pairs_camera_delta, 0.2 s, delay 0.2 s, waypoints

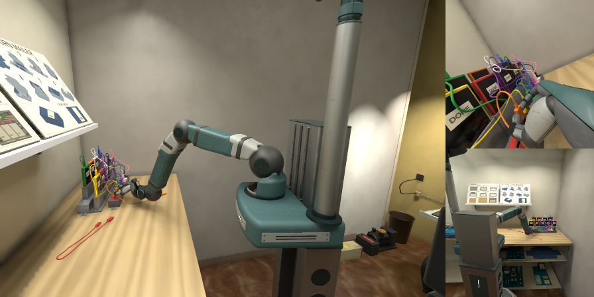R -544 215 1092, -96 27 -11, -19 -30 94, 4, tips 19 33 107, 18 60 108, 6 45 63. Base. Camera 501, 3 -98 -20

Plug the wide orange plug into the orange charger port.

position x=+1 y=-1 z=+0 rotation rx=+4.7 ry=+0.3 rz=-5.6 grip=-4 thumb thumb_x=+0 thumb_y=+12 thumb_z=-6 index index_x=+2 index_y=-11 index_z=-5 middle middle_x=+0 middle_y=-1 middle_z=+0 | base forward=+1 left=+0 turn_left=+0.0
